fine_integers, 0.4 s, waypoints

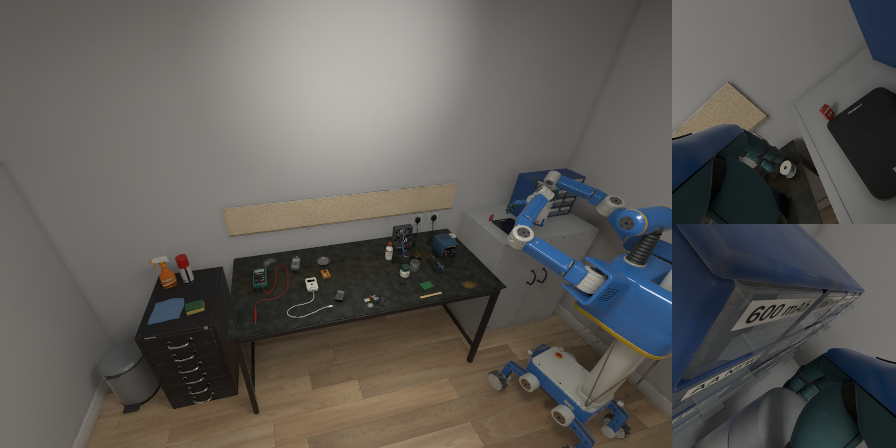R 683 -357 379, 0 0 -100, 7 -100 0, 58, tips 16 3 125, 20 77 125, 4 75 125. L 611 33 402, 0 0 -100, -100 0 0, 96, tips 15 12 123, 21 -106 124, 4 -106 125. Base. Camera -362 1660 1328, 77 -34 -53, -41 -91 0
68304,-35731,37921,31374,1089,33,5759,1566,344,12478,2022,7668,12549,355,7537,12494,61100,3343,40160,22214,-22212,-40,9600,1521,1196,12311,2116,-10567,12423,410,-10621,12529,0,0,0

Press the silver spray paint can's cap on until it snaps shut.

68207,-35684,36147,31379,1081,34,4336,1870,4416,11887,1986,4704,11720,419,6301,12157,61088,3325,40163,22216,-22213,-20,9600,1521,1196,12311,2116,-10567,12423,410,-10621,12529,1,25,-1
